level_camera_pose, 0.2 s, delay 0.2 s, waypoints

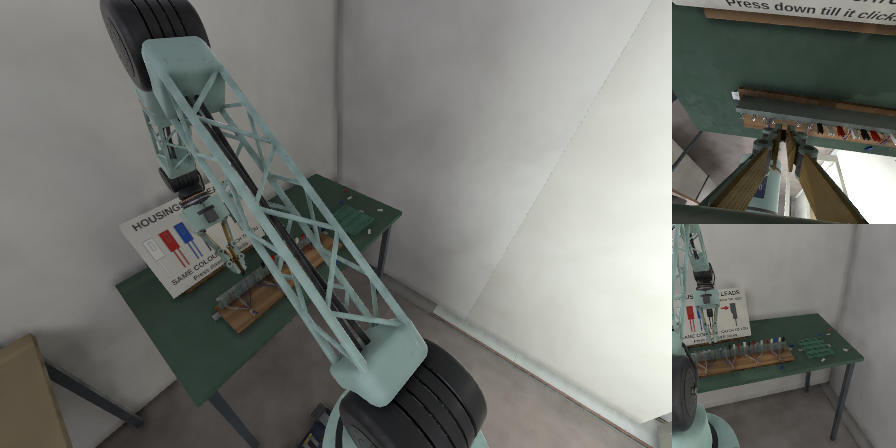R -335 694 603, 44 82 -37, 64 0 77, 10. Camera 820, 0 65 76, 100 0 0
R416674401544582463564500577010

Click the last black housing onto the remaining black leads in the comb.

R416677401543582463564501577000
